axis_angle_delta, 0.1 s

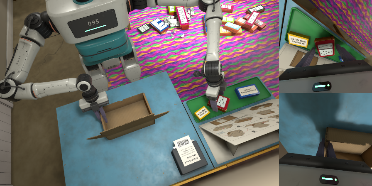R 454 -116 34, 37 0 -93, -2 100 -1, 9. L 549 479 29, 26 26 -93, -71 70 0, 94. Base. Camera 811 48 917, -45 6 -89, 30 95 -9

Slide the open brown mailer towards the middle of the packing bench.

right position: 0.0 0.0 0.0; rotation: -0.92 0.06 -0.39 0.1; gripper: 0.8
left position: 0.0 0.1 -0.6; rotation: 0.19 -0.98 0.00 0.1
base: 0.0 0.0 0.0
